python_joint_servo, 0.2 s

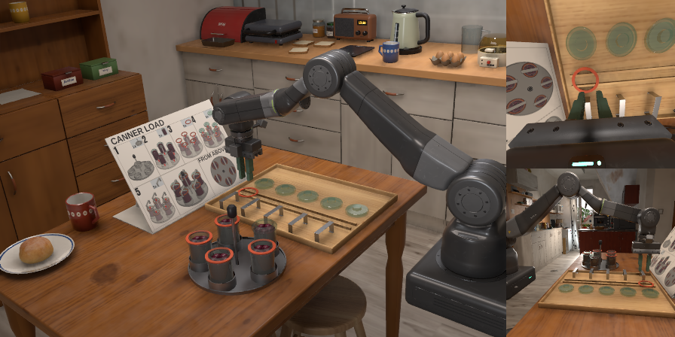R joints -5 64 41 0 76 -85, 763 -5 842, -1 0 -100, -100 0 1, 21. Torso joints 392. Base. Camera -292 1112 1536, 62 -68 -40, -76 -65 -8
arm.servo_j([-0.085, 1.116, 0.708, 0.003, 1.325, -1.491])
arm.gripper.move(0.021)
torso.move(0.392)
base.move(0.000, 0.000, 0.000)

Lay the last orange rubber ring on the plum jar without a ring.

arm.servo_j([-0.066, 1.154, 0.679, 0.000, 1.313, -1.508])
